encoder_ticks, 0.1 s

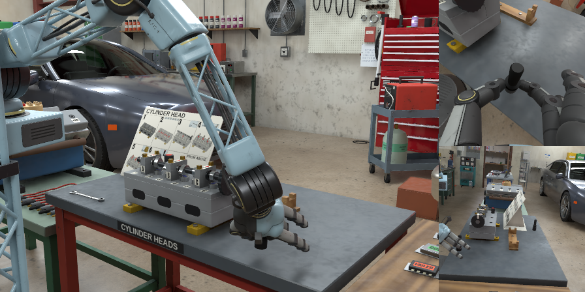R joints 94 63 2 89 52 60 -61, 226 -668 64, 72 19 -67, 29 -96 4, 23, tips 0 -24 175, 30 105 171, 0 22 178, -30 106 171. Torso joints 609. Camera -809 -1011 524, 89 39 -21, 40 -92 0
3116,2766,2071,3057,2643,2727,1355,23,0,-24,175,30,105,171,0,22,178,-30,106,171,609

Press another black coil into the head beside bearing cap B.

3055,2710,2062,3091,2575,2605,1455,8,0,4,163,30,97,175,0,-18,156,-30,98,175,608
